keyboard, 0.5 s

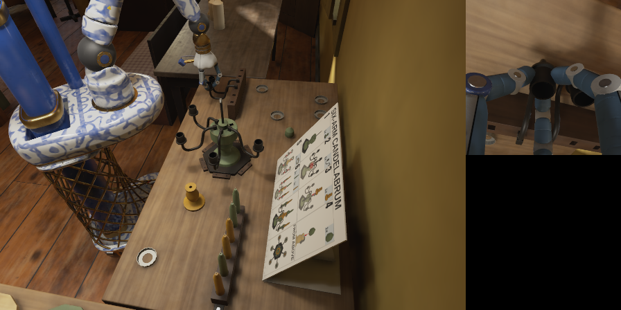R -135 706 1075, 3 100 -1, 38 0 93, 20, tips 0 -18 145, 15 9 145, -16 9 146. Base. Camera 1551, -4 72 69, 100 5 0

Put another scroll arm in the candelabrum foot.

> d9 r55 s12 e6 l1 x15
